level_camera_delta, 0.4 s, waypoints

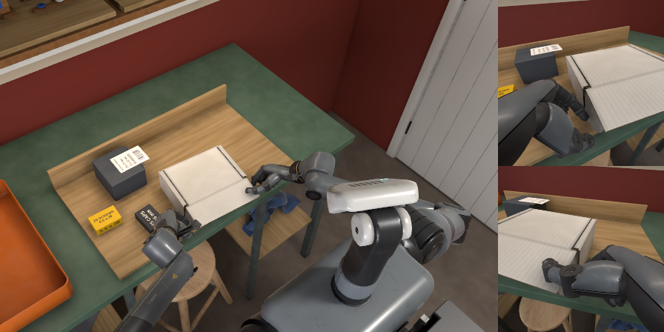R 98 1128 861, -44 84 -30, -56 0 83, 0, tips 82 43 99, 25 68 126, 6 44 75, -13 40 67. L -107 1120 723, 44 85 29, 56 0 -83, 11, tips 17 -27 124, 25 -65 126, 6 -44 75, -13 -40 67. Base. Camera 1167, 5 76 65, 100 -6 0

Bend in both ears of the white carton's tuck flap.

R501502500500500500501t492499504i499491497m500500499r500500500 L500500500500500500499t500500500i501500499m500500499r500500500
